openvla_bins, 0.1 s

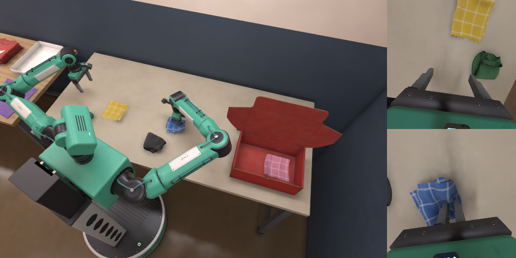R -87 -45 1437, -2 54 84, 29 -80 52, 14. L -642 -264 1424, 7 57 82, -29 80 -53, 90. Base. Camera 2019, 1 -54 -84

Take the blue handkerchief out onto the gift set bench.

129 127 129 128 128 128 50 128 128 128 128 128 128 208 128 128 128
